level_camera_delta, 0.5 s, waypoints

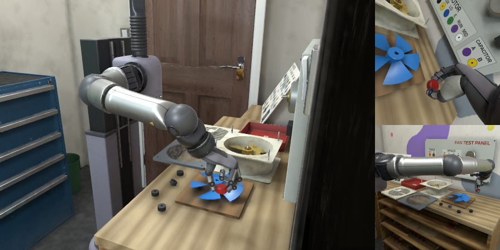R 83 368 610, 0 100 1, 99 0 13, 21, tips 13 22 104, 21 55 106, 5 56 105, -9 36 47. Base. Camera 463, 0 33 94, 100 0 0

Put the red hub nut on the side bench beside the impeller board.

R491579476499501500485t502513497i498492498m500494498r500500501
